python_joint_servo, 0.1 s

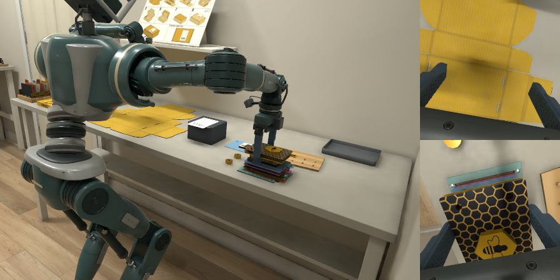R joints 46 106 -57 111 98 -78 -85, 298 -507 875, -2 1 -100, 100 5 -2, 94. L joints 109 45 -87 128 -92 92 -95, 400 139 1006, 38 1 -93, 3 -100 0, 110. Torso joints 317. Base. Camera -566 -916 1251, 76 55 -35, 60 -80 5
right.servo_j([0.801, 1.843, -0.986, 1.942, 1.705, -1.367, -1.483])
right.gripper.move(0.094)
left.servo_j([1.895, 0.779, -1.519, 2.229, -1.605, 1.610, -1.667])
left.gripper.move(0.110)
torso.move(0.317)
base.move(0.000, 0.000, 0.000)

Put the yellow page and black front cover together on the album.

right.servo_j([0.798, 1.842, -0.991, 1.942, 1.702, -1.360, -1.482])
right.gripper.move(0.084)
